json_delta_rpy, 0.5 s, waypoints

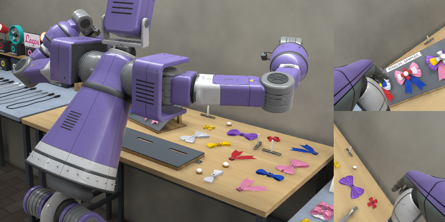R 573 -325 222, 0 0 -100, 90 43 0, 72, tips 15 -12 123, 15 105 124, 6 44 75, -10 40 66. L 388 381 249, 0 0 -100, -100 0 0, 96, tips 15 12 123, 21 -106 124, 4 -106 125, -13 -107 122. Base. Camera -953 -992 690, 75 58 -32, 62 -79 3

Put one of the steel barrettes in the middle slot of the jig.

{"right": {"position": {"x": -2.1, "y": 1.2, "z": -25.7}, "rotation": {"roll": -0.1, "pitch": 0.0, "yaw": 16.1}, "grip": 0.41, "thumb": {"thumb_x": 0.2, "thumb_y": 20.2, "thumb_z": -5.2}, "index": {"index_x": 1.1, "index_y": -28.2, "index_z": -16.2}, "middle": {"middle_x": 0.1, "middle_y": 0.1, "middle_z": -0.1}, "ring": {"ring_x": -0.1, "ring_y": 0.2, "ring_z": 0.0}}, "left": {"position": {"x": -0.1, "y": 0.0, "z": -0.1}}, "base": {"forward": -0.2, "left": -0.2, "turn_left": 0.0}}
